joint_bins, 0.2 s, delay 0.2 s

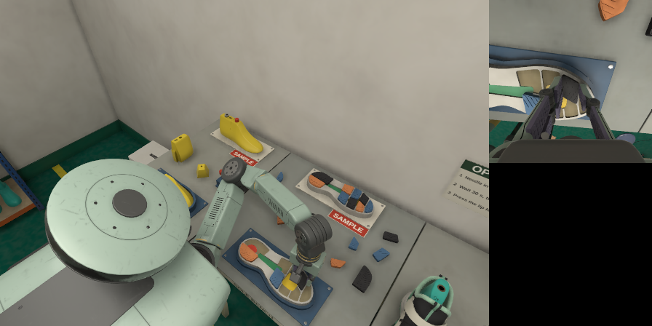R joints -25 107 59 127 57 102 63, 456 -220 51, 1 0 -100, 13 -99 1, 27. Torso joints 477. Base. Camera 56 -383 916, 52 50 -69, 67 -74 -3

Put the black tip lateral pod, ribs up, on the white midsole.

128 128 128 128 128 128 128 89 128 128 128 128
